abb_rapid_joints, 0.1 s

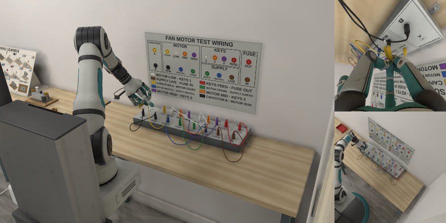R joints -32 36 89 -42 61 72, 645 193 142, 32 -48 -82, 87 -18 45, 0, tips 0 -3 131, 9 -3 150, 6 5 134, -5 5 134, -111 -36 129. Torso joints 604. Base. Camera -489 -626 814, 75 47 -46, 51 -86 -5
MoveAbsJ [-31.8,36.4,89.1,-41.5,60.6,72.3], vmax, fine, tool0;
g_MoveTo 0.0;
Set_thumb [0.0,-3.4,131.0];
Set_index [9.4,-3.2,149.7];
Set_middle [5.9,4.8,134.3];
Set_ring [-4.6,5.2,133.8];
Set_little [-111.3,-36.1,129.4];
Set_torso [603.7];
Set_base [0.0,0.0,0.0];

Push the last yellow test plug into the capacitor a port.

MoveAbsJ [-32.8,44.3,78.9,-50.0,66.6,83.7], vmax, fine, tool0;
g_MoveTo 6.2;
Set_thumb [0.0,12.1,115.4];
Set_index [5.3,-3.0,147.9];
Set_middle [-6.5,-9.4,117.5];
Set_ring [7.2,-9.4,117.4];
Set_little [-111.1,-36.4,129.7];
Set_base [0.2,0.0,0.0];
